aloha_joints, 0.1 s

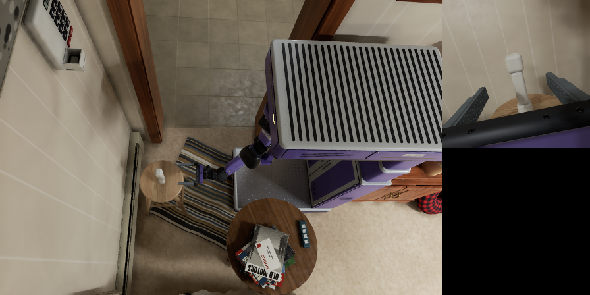R joints -47 -15 13 79 -120 -40 132, 776 100 615, 100 0 -1, 0 -100 0, 110. Torso joints 359. Camera 697 647 2499, -9 -36 -93, -100 2 9
[-0.815, -0.267, 0.225, 1.378, -2.094, -0.705, 2.297, 1.00, 0.359]

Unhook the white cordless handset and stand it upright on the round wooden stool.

[-0.814, -0.276, 0.215, 1.390, -2.088, -0.715, 2.289, 1.00, 0.358]
